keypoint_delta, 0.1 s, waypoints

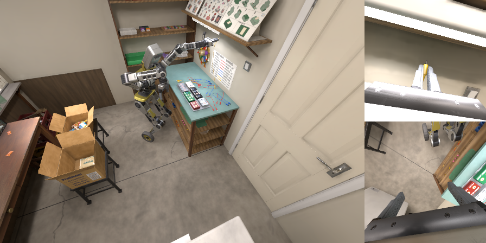R -144 772 1042, 0 100 0, 40 0 92, 110. L 364 481 1585, 91 -13 38, 38 -1 -92, 11. Base. Camera 1882, 2 73 68, 100 -2 0

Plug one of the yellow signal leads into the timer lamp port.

L500500500496502509504502490 B500500500
